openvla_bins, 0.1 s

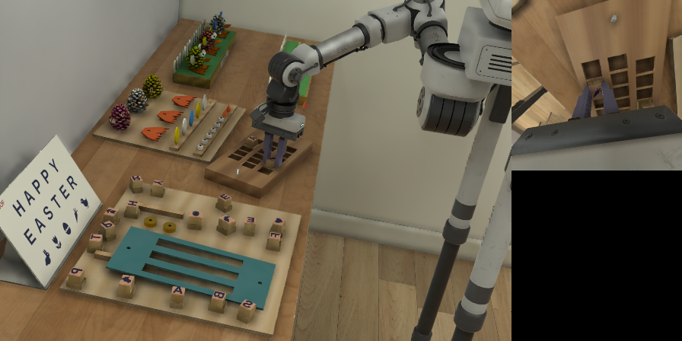R 40 -27 1765, -13 87 48, -88 -32 34, 20. Base. Camera 1661, 13 -87 -48

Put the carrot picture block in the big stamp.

128 128 128 128 128 128 69 128 128 128
